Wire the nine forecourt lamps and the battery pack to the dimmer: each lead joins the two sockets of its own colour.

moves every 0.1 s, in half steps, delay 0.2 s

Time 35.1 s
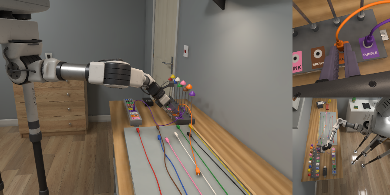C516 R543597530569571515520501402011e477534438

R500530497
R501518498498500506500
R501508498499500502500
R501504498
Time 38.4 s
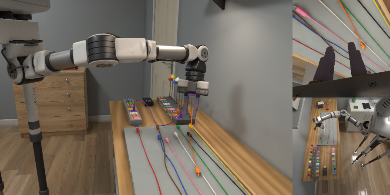C516 R544571437490591461597500476024e468511420

R506558400462464502500
R506576435474476498500
R504584468486488499500
R500572490
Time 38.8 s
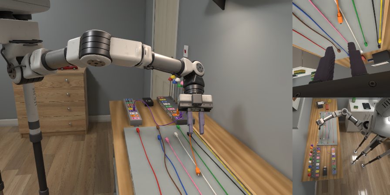C516 R545580414504574433600500505024e465513413

R501548498498498499500
R500526500
hold
hold
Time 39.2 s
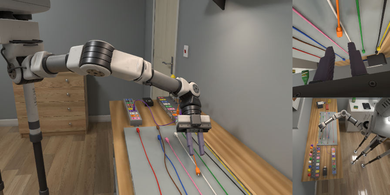C516 R546593411506571430600500509024e467518414

hold
R501506488500508500500
R501514476500516500500
R500528470500522500500
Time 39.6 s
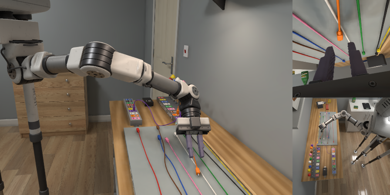C516 R545594411506572430600499508024e467519414

R500534470500520500500
R500530480500514500500
R500518493
R500508500500500500500
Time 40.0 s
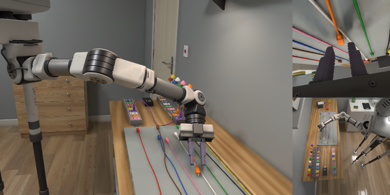C516 R546600405496572430600500494024e469526416

hold
hold
R501500498500500500476
hold
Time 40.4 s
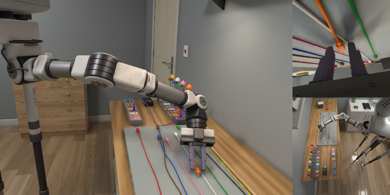C516 R546601405495572430600500493024e469526416

R500500500
hold
hold
hold
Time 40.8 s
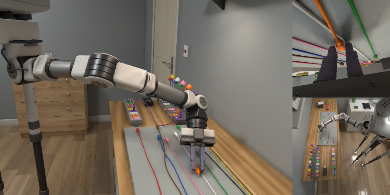C516 R546601404495572430600500493011e469526416

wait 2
R500486500
R500468500
R499440502
R496416509503504500500
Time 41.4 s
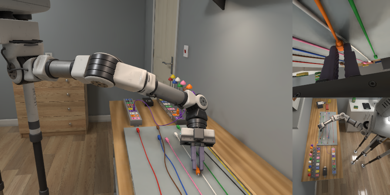C516 R546599404495572430600500493011e469524416

R485398531513510499500
R472398554521518498500e481448489
R458418584531528495500
R449446606539534491500
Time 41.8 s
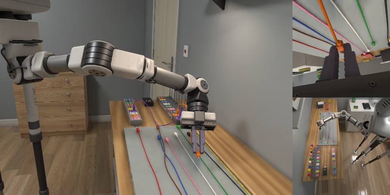C516 R544581409493576435599499488011e466513414

R442472619544538488500
R438490621545540486500
R440502622545540483500
R441504623543540479500
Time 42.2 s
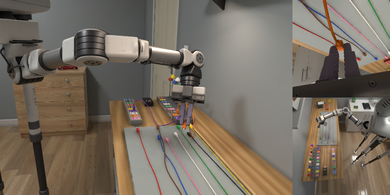C516 R533571431487591461594498465011e461509408

R440504625542540476500
R437502625540540472500
R437502625538540468500
R440502625537540467500
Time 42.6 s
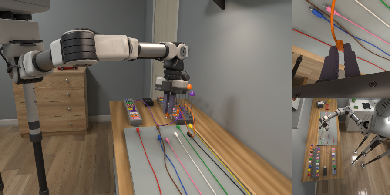C516 R520571457496600493580499440011e454510399

R442502626535540466500
R441500628532538464500
R439500627527538460500
R440502625525538459500e535476551
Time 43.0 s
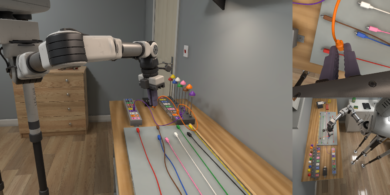C516 R507571483521597514559499419011e451509395

R441508623521538458500e563488583
R443520617518536459500
R452540599514530463500
R464560573510524473500
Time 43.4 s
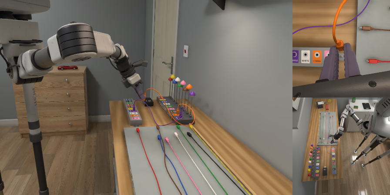C516 R494572508553583519534499406011e463506413

R479574542506514485500
R491576518503506492500
R498560503
R498538499e507518510
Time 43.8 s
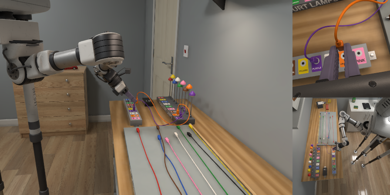C516 R488586522568571515521500402011e474516432

R498518499
hold
hold
hold
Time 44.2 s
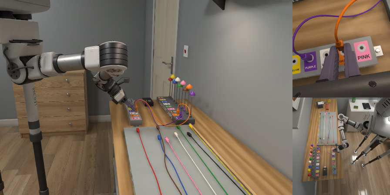C516 R488593522569571515520501402011e475518434

hold
R500508500
R500516500
R500518500
R500518500
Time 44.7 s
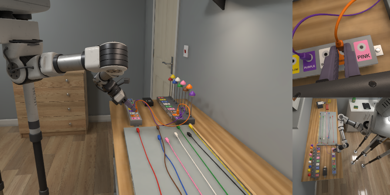C516 R488594522569571515520501402011e475519434

R500518500
R500518500
R500520500500500503500
R500522500499500504500
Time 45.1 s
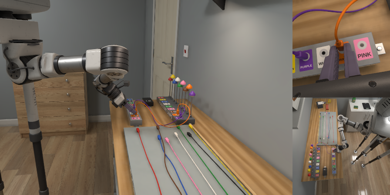C516 R488597522569570515520501402011e476522435

R500526500498500506500
R500530500498500509500
hold
R500518500
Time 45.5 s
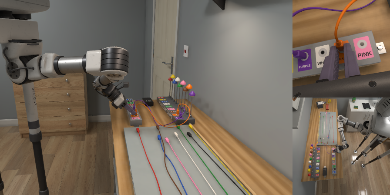C516 R488599522569570515520501402011e476523435

R500512500499500504500
R500504500499500502500
R500502500
hold
